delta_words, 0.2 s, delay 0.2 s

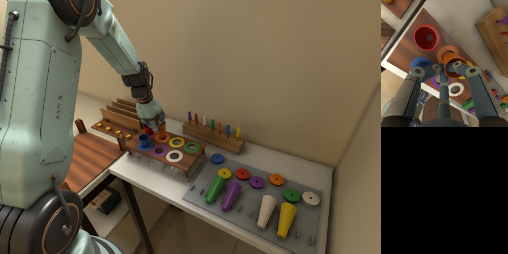R -166 512 693, 9 98 17, 96 -4 -28, 1, tips 0 -7 145, 9 6 145, -8 4 144. Base. Camera 644, -3 60 80, 100 5 0

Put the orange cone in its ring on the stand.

R down 33 tipaway 0 close 1t500505497i494494497m505497498 B500500500
